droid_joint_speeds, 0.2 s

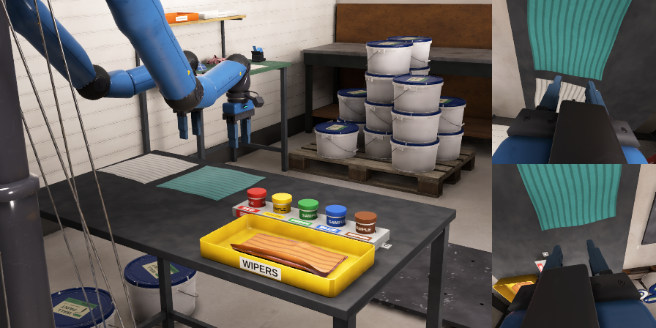R joints -13 32 67 0 -99 -77, 610 -90 1006, 0 0 -100, 100 0 0, 49. L joints -12 31 69 0 -100 -78, 609 108 1006, 0 0 -100, -100 0 0, 48. Torso joints 839. Base. Camera -789 -1183 1485, 76 58 -30, 60 -80 -3

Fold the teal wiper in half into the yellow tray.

[0.00, 0.00, -0.01, 0.00, 0.00, 0.00, 0.48, 0.00, 0.01, -0.02, 0.01, 0.01, 0.00, 0.49, 0.000, 0.042, 0.114, 0.00]
